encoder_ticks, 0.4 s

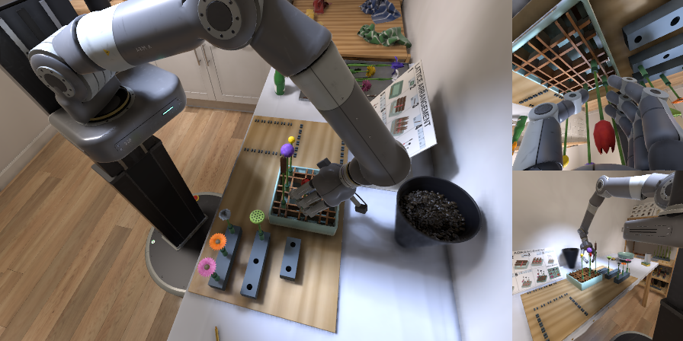R joints -23 66 -3 75 -15 83 90, 518 211 174, -52 -8 -85, -10 -98 16, 30, tips 0 -28 176, 30 25 178, 0 26 178, -30 26 178. Torso joints 926. Base. Camera 682 -148 835, -42 42 -80, 79 60 -10
1789,2802,2019,2902,1881,2996,3072,30,0,-28,176,30,25,178,0,26,178,-30,26,178,926,0,0,2048

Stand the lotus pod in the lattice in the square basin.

1800,2837,2011,2824,1857,3053,3043,31,0,-27,176,30,26,178,0,26,178,-30,25,178,926,0,0,2048
